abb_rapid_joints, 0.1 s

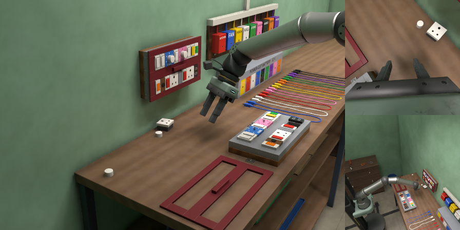R joints 10 54 -5 62 38 60 -88, 753 -44 80, 26 43 -87, 84 -54 -1, 54. Torso joints 434. Base. Camera 199 909 546, 55 -74 -39, -81 -59 -1
MoveAbsJ [9.6,54.2,-4.8,61.7,37.9,59.5,-87.8], vmax, fine, tool0;
g_MoveTo 54.4;
Set_torso [434.1];
Set_base [0.0,0.0,0.0];

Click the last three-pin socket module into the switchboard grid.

MoveAbsJ [4.5,53.9,-9.1,63.2,39.3,48.8,-73.4], vmax, fine, tool0;
